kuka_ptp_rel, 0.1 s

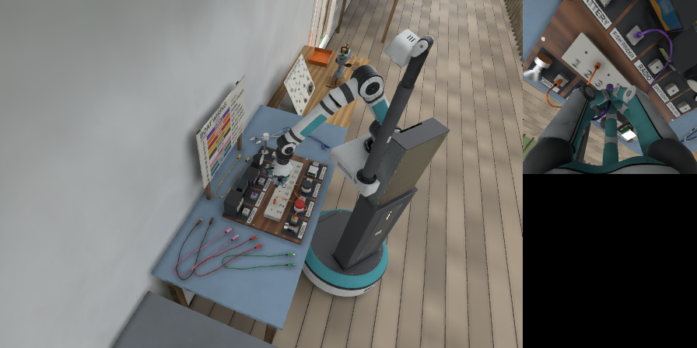R joints -76 27 111 -1 39 135, 184 499 975, 2 6 -100, 53 -85 -4, 0, tips 0 -7 144, 7 -2 144, 5 6 144, -2 8 144, -8 -3 144. Torso joints 734. Base. Camera -631 1116 2196, 55 -35 -76, -49 -87 4

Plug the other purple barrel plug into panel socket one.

PTP_REL {A1 -1.65, A2 2.55, A3 -2.92, A4 0.69, A5 0.82, A6 -0.72}
GRIP(37.0)
